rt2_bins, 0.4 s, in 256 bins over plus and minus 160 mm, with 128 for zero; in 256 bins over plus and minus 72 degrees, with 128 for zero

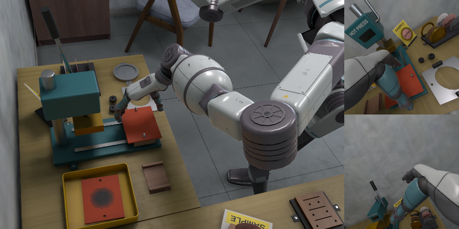R 715 -91 432, 22 89 -41, 96 -12 25, 119, tips 21 -14 152, 30 130 154, 6 130 155. L 639 221 89, -1 0 -100, -96 -30 1, 119, tips 21 16 151, 30 -127 154, 6 -132 153. Camera 621 1085 1017, -7 -68 -73, -100 1 9

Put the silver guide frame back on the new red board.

0 128 128 128 128 128 128 0 128 128 128 128 128 128 128 128 128 121 62 131 128 128 127 0 128 128 128 128 127 128 128 128 128
